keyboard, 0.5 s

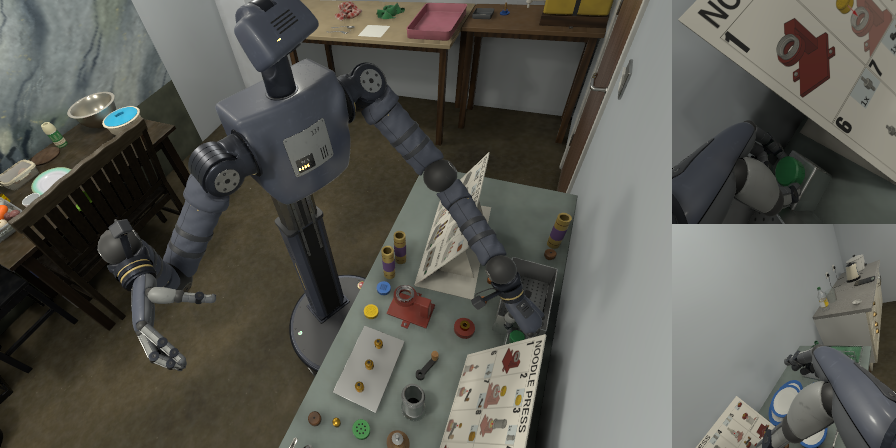R -337 579 309, 87 44 -21, -23 -2 -97, 96, tips 15 -12 123, 21 106 124, 4 106 125, -13 107 122, -28 104 102. L 339 1072 474, 0 100 0, -58 0 81, 19, tips 16 -24 124, 15 -71 125, 7 -44 68, -9 -40 60, -21 -39 55. Base. Camera 1963, -12 74 66, 99 15 0

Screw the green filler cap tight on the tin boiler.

L> e11 z2 thumb 0 14 3 index -1 -14 2 middle 0 0 1 ring 0 0 1 little -1 0 0
